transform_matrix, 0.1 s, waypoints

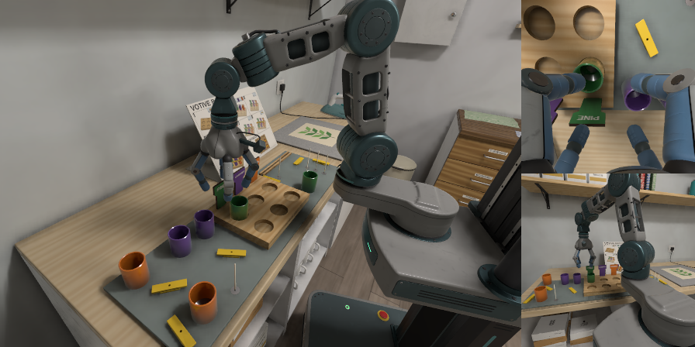R 552 66 157, 1 0 -100, 90 44 1, 81, tips 0 -50 157, 49 0 157, 0 50 157, -49 0 157. Camera 357 580 520, 17 -84 -52, -97 -23 5
matrix: -0.435 0.900 0.009 0.552 0.900 0.435 -0.003 0.066 -0.006 0.007 -1.000 0.157; gripper: 0.081; thumb: 0.000 -0.050 0.157; index: 0.049 0.000 0.157; middle: 0.000 0.050 0.157; ring: -0.049 0.000 0.157

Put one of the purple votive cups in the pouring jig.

matrix: -0.436 0.900 -0.004 0.576 0.900 0.436 -0.004 0.089 -0.001 -0.005 -1.000 0.157; index: 0.050 0.000 0.157; ring: -0.050 0.000 0.157
